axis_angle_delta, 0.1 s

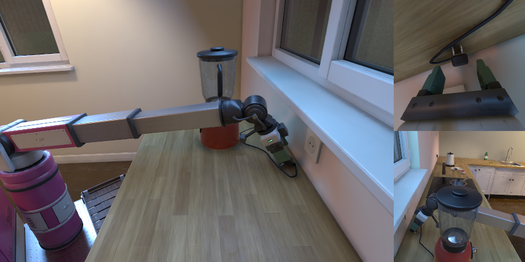R 705 -860 65, 42 -35 -84, 76 63 12, 67. Camera 120 -1216 490, 50 73 -46, 81 -59 -6

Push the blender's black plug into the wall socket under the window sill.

position: 0.7 -0.5 -1.5; rotation: -0.52 -0.85 -0.01 0.5; gripper: 5.6
